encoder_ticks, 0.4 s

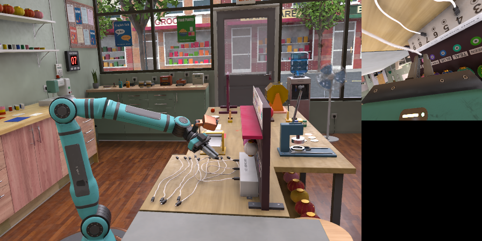R joints -21 -13 121 117 -43 -88, 657 88 135, 78 -34 -52, 47 87 14, 10. Camera 837 -1277 611, -23 95 -22, 97 23 -4
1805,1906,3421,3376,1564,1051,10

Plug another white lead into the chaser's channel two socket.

1737,1951,3413,3378,1684,959,0
